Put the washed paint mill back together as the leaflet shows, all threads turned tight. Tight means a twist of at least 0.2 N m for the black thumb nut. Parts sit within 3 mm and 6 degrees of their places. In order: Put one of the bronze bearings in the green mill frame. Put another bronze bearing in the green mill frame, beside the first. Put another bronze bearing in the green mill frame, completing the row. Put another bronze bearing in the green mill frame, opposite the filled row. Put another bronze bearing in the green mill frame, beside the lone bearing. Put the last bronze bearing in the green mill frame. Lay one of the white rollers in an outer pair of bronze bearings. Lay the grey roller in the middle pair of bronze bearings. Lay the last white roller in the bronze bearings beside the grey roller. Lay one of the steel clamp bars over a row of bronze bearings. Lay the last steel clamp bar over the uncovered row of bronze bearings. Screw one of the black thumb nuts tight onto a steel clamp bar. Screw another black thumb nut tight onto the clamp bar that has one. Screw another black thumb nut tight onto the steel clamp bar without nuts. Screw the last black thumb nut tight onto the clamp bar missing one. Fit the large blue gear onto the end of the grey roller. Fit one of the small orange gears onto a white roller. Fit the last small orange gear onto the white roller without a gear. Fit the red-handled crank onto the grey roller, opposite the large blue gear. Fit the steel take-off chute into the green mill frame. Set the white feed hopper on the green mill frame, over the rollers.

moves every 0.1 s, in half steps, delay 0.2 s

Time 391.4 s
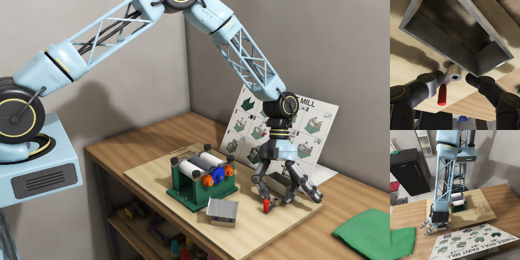C524 R552670498490591461595497468033t500471676i530624657m500528678r470621660e486517514

hold
Rt500501500m500499500r500503497
Rt500505500m500495500
Rt500508500m500492500
Rt500511500m500490500r500504496
Rt500501500m500499500
Rt500505498i500499501m500492497r500503497
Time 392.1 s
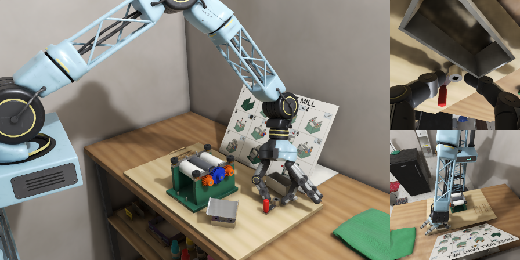C524 R552670498490591461595497468026t500474676i530624657m500524678r470620661e486517514

Rt500513495i500496504m500479491r500499500
Rt500521490i500492507m500467484r500496503
Rt500521490i500491507r500495504
Rt500522490i500492506m500468484r500496503
Rt500521491i500492506r500497502
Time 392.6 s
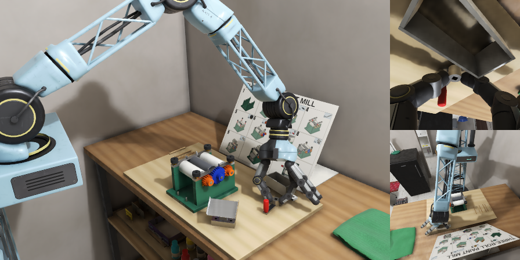C524 R552670498490591461595497468015t500479675i530621661m500518677r470615665e486517514

Ri500492505
Ri500492505r500499500
hold
Ri500494503
hold
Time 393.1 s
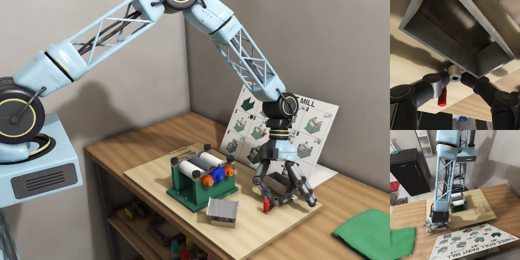C524 R552670498490591461595497468015t500480674i530607671m500518677r470606672e486517514

R500498500i500494503r500505497
R500492500i500494503
R499480502501498498500
R491458506504486498500
R480438511508472496500i500497501
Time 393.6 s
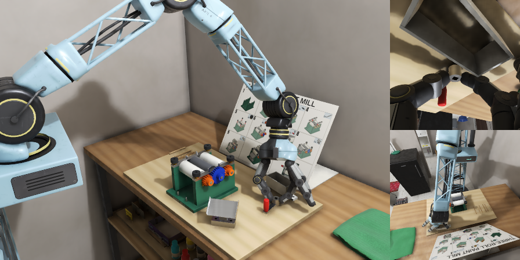C524 R552668498490591461595497468015t500480674i530598675m500518677r470606671e486517514

R471426516515456493500e434406490
R463426518519442494500e421400491
R463432518521438495500e429406469
R467442516521442498500
R471450514520446499500
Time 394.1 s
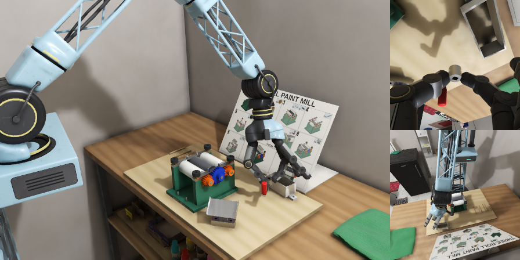C524 R546652502508596472600493506015t500480674i530594676m500518677r470608671e472497512

R472456515519448504500e475444407
R472462515518450505500e482458414
R474466513517450507500e485466421
R474468513519452508500e490474424
R475470514517452510500e495482431
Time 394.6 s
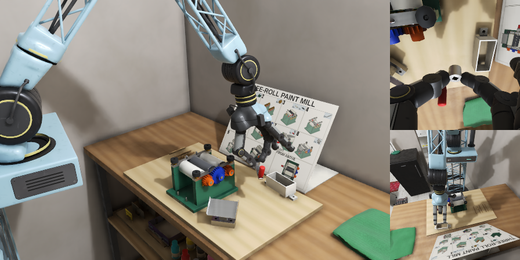C524 R538639507515599496585489552015t500480674i530594676m500518677r470608671e462479492

R477472515516452512500e497488439
R476472517515450513500e504494439
R471472521516446516500e513502433
R467474523516440519500e522510435
R464476526515432523500e531522446
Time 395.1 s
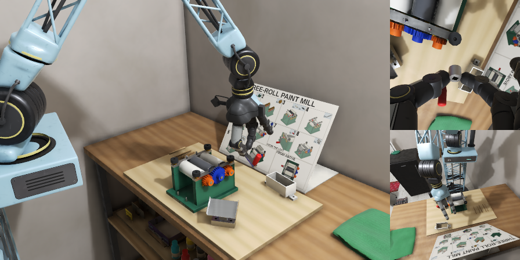C524 R530631512504599515552486584015t500480674i530594676m500518677r470608671e459474475

R460476533514426529500
R455480537510422531500
R453484538506420533500
R451488541500418534500
R450492543494418533500
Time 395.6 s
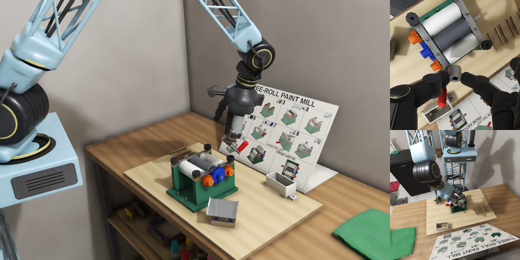C524 R518625520469594516492480598015t500480674i530594676m500518677r470608671e467479465

R448496546491420530500
R445500547486420530500
R444504548482418526500
R441510549477418523500
R438516549475420519500
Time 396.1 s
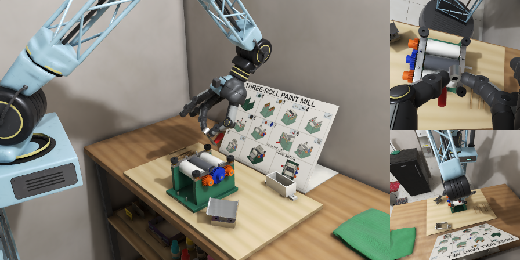C524 R503623531447581476431475568015t500480674i530594676m500518677r470608671e479492478

R439522548472422515500
R440530543470422511500
R441540542469424505500
R444550538470424501500
R450564533471422496500
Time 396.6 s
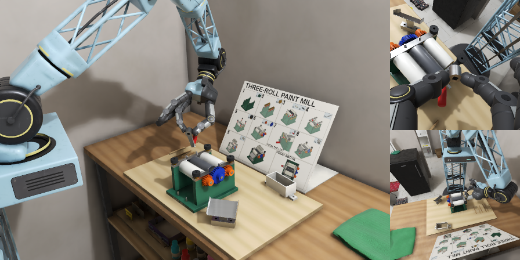C524 R486629543478561424404471504015t500480674i530594676m500518677r470608670e479507515

R457574526472424495500
R467574519477434494500
R479568509483448493500
R491552499489464492500
R499538494495476494500
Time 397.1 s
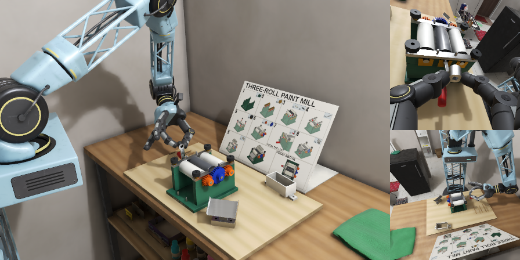C524 R478647548532541415417469453015t500480674i530594676m500518677r470608670e468522544

R502522494498486496500
R501512496
R501504498500498500500
hold
hold
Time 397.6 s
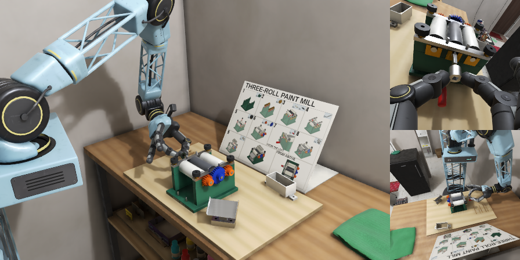C524 R478653547544538418422470445015t500480674i530594676m500518677r470608670e466526549

hold
R502500497500502497500
R505502493
R505502493e509504494
R505500493500502500500
R503498495
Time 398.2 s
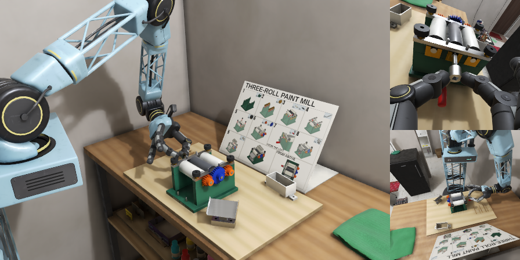C524 R479653547544537418422470445015t500480674i530594676m500518677r470608670e467527548

hold
hold
hold
R502500497
hold
R502500497
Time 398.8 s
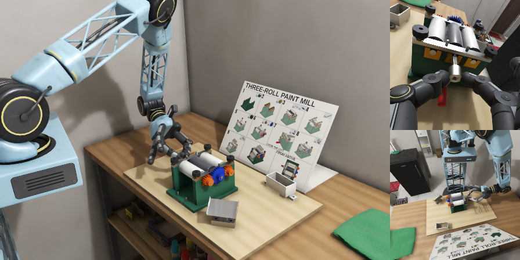C524 R479653546543537418421470446015t500480674i530594676m500518677r470608670e467527547

R502500497
R503500495
R503500495
R503500495
R505498493
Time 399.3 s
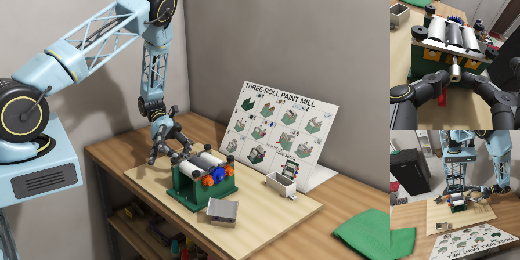C524 R480653545543537418421470446015t500480674i530594676m500518677r470608670e468527547

R505498493
R505500493
hold
R501500498
hold
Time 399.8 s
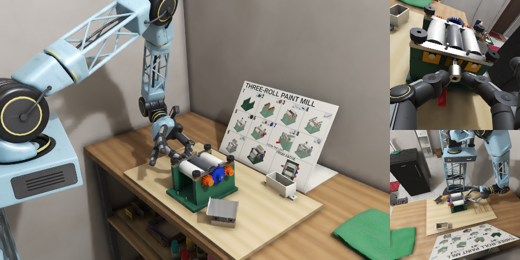C524 R481653543543537418421470446015t500480674i530594676m500518677r470608670e468526546

hold
R503500495
R506500492
R509500491498500503500
R509500491494500508500
R507500490492500511500
R507500490491500513500
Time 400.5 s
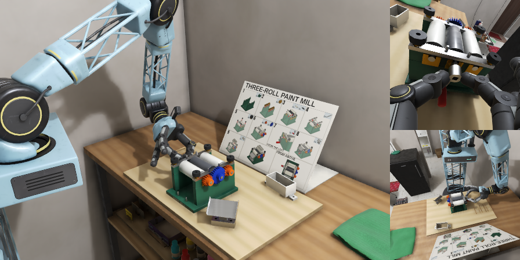C524 R482653542542537417422469446015t500480674i530594676m500518677r470608670e469526545

R507500493493500510500
R505500496495500507500
R501500498490500510500
R500502500486500517500
R500502500488500514500
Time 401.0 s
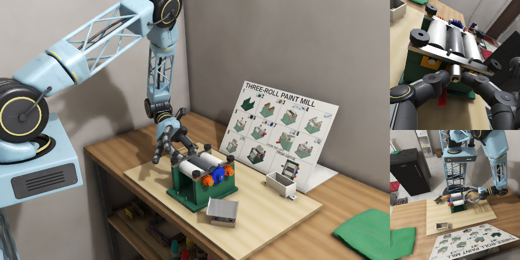C524 R484653540539535415425458448015t500480674i530594676m500518677r470608670e471528544

R500500500497500505500
R498500499506500492500
R500500497512500484500
R500500500510500490500
R500500500
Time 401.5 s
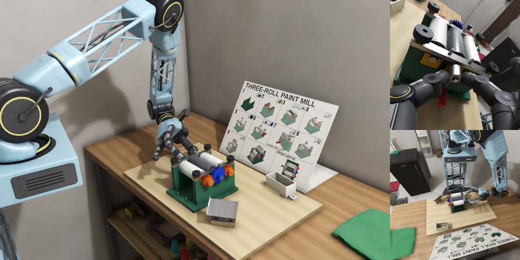C524 R484653540537533413428451451015t500480674i530594676m500518677r470608670e472530544

hold
hold
hold
hold
hold
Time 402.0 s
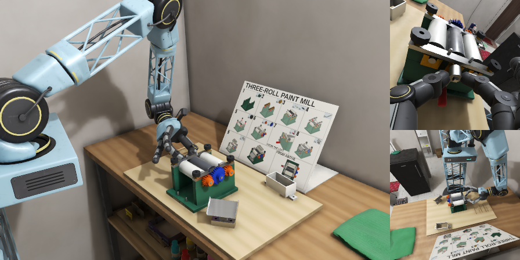C524 R484653540538535414426456449015t500480674i530594676m500518677r470608670e471528544

hold
hold
hold
hold
hold
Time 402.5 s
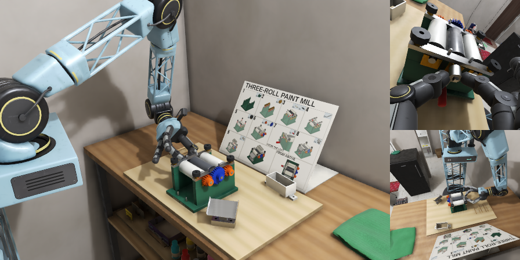C524 R484653540538535414426456449015t500480674i530594676m500518677r470608670e471528544

hold
R501498498t500519492m500470486
Rt500509497m500486495
Rt500499500m500499500
Rm500501500
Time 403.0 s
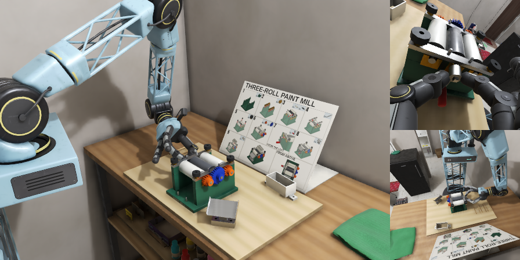C524 R484653540538535414426456449015t500480674i530594676m500518677r470608670e471528544

hold
Rt500500499
Rt500498500m500501500
Rt500497500m500502500
Rm500502499
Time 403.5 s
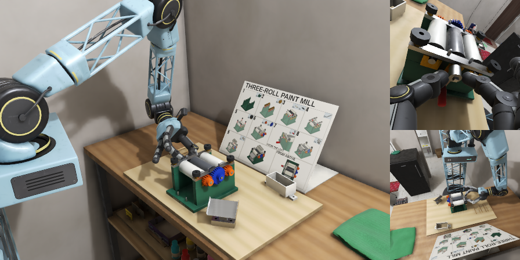C524 R484653540538535414426456449019t500478675i530594676m500521677r470608670e471528544

Ri500504498r500502499
Rt500499500i500516492m500502500r500508494
Rt500498501i500520489m500502501r500507495
R498498503t500495501i500519488m500505501r500512490
R491498509t500491501i500513490m500508501e500506503
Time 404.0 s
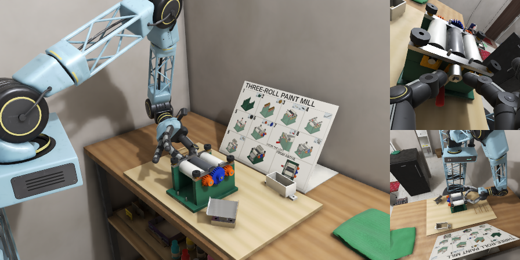C524 R484653540538535414426456449025t500475675i530604672m500523677r470610669e471528544

R487488515503500500500t500489501i500510492m500511501r500509493
R485466521506504502500t500488500i500507494m500512500r500508493
R485438521511512505500t500487500m500512500r500508493
R494412508521522508500t500487500m500512500r500505496
R505398493527528510500t500487500m500511500r500505496
